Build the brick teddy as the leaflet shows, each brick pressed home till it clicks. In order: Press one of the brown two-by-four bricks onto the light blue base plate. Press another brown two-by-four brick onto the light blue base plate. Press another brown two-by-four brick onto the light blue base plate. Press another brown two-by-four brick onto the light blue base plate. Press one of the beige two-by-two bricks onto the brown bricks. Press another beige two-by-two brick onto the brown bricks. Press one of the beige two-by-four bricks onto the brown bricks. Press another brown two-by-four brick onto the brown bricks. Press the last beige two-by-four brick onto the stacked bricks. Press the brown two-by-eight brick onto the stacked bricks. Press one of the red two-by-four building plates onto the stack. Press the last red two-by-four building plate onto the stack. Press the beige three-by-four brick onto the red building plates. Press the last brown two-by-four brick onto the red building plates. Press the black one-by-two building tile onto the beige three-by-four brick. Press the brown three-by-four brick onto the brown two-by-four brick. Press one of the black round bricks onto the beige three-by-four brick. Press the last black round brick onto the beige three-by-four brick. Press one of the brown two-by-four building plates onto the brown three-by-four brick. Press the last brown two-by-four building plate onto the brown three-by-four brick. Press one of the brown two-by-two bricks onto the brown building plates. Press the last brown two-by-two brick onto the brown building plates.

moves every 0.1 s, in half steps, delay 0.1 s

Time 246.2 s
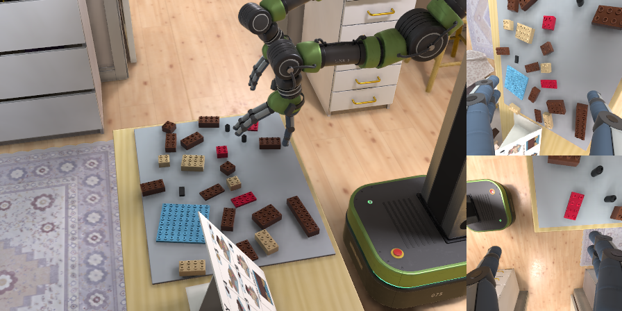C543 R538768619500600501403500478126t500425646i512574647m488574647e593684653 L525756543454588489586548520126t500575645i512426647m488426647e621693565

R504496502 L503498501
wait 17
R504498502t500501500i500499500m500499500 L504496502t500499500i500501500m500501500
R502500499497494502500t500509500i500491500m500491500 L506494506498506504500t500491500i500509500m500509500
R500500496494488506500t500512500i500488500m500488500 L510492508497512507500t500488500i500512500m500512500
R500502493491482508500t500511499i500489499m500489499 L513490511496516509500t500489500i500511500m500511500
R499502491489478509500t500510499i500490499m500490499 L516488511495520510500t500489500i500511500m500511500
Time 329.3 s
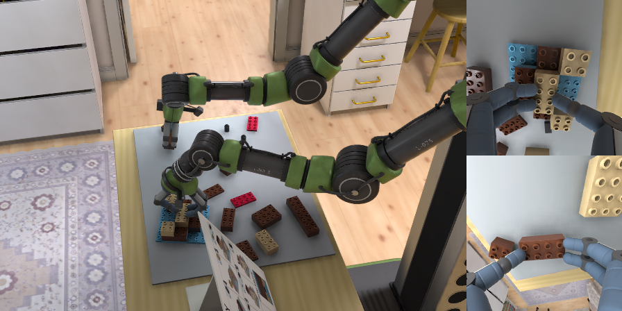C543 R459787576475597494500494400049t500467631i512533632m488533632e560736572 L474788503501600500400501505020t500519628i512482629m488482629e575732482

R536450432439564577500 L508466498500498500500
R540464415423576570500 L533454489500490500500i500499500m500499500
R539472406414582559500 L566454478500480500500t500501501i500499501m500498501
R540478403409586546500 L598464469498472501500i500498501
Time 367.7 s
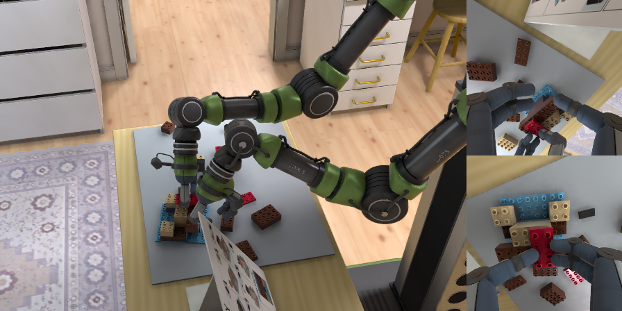C543 R477779507500600500504500600015t500484628i512516630m488516630e558732557 L496768480500600500419500442024t500521629i512480630m488480631e591741476

R503508501
R503510501
R503514501
R503520501504500502500
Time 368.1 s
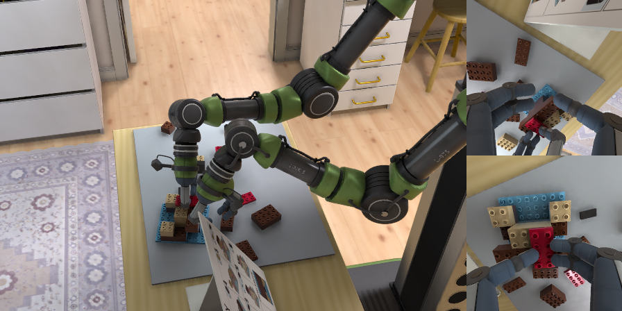C543 R477780507500600500504500600015t500484628i512516630m488516630e558732557 L496768480500600500419500442024t500521629i512480630m488480631e591741476

R503530501507500500500
R503536501512500500500
R503540501515502498500
R503540501521502496500
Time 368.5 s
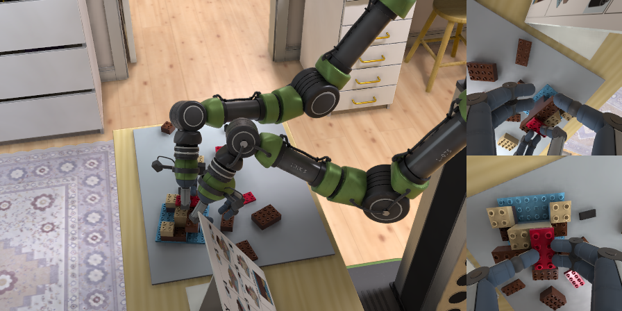C543 R477781506498600504504496600015t500485626i512517630m488517629e557731556 L497768480500600500419500442024t500521629i512480630m488480631e591741476

R503540501523502495500
R504538502508500498500
R503538505489500497500
R502536508474500499500
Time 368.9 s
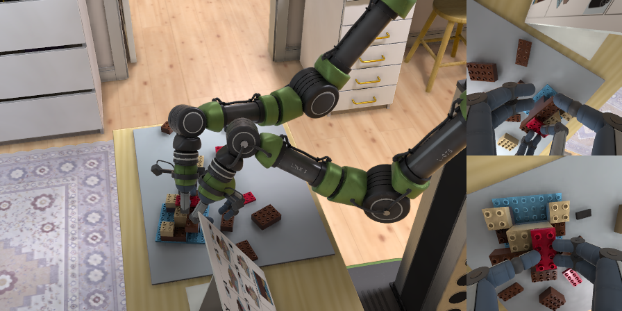C543 R477781506499600509505491599016t500486625i512519630m488519629e557730554 L497768480500600500419500442024t500521629i512480630m488480631e590741476

R503534510469500500500
R504528507478500499500
R503520505492500498500
R504512502503500498500
